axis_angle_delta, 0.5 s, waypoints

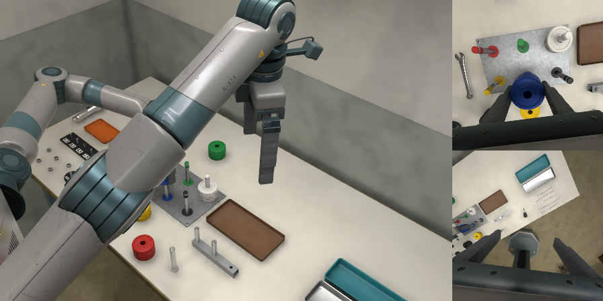R 631 25 643, 0 0 -100, 0 -100 0, 128. L 440 540 118, 0 0 -100, 62 -79 0, 69. Camera 476 -579 1183, 12 75 -66, 99 -16 0

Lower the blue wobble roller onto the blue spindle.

right position: 0.0 0.0 0.0; rotation: 0.64 -0.77 0.02 0.1
left position: 0.0 0.0 -7.5; rotation: 0.27 0.96 0.04 0.1; gripper: 5.9
